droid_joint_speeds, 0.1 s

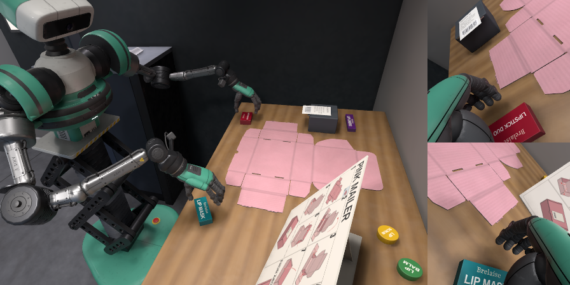R joints 44 39 -44 103 37 -70 27, 551 -138 59, 0 0 -100, 95 30 0, 68, tips 15 5 125, 21 89 126, 4 89 125, -12 89 122, -28 91 109. L joints 22 49 -5 93 43 -67 11, 552 424 57, 0 0 -100, -100 -8 0, 75, tips 15 -2 125, 21 -92 125, 4 -92 125, -12 -92 122, -28 -94 107. Torso joints 256. Base. Camera 815 -652 649, -32 76 -57, 94 32 -9

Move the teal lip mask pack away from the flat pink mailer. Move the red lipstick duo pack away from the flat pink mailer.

[-0.01, 0.08, 0.02, 0.00, 0.17, 0.09, -0.21, 0.28, 0.000, 0.000, 0.000, 0.000, 0.000, 0.000, 0.000, 0.000, 0.000, 0.000, 0.000, 0.000, 0.000, 0.000, 0.000, 0.00, 0.00, 0.00, 0.00, 0.00, 0.00, 0.00, 0.22, 0.000, 0.000, 0.000, 0.000, 0.000, 0.000, 0.000, 0.000, 0.000, 0.000, 0.000, 0.000, 0.000, 0.000, 0.000, 0.000, 0.000, 0.000, 0.00]
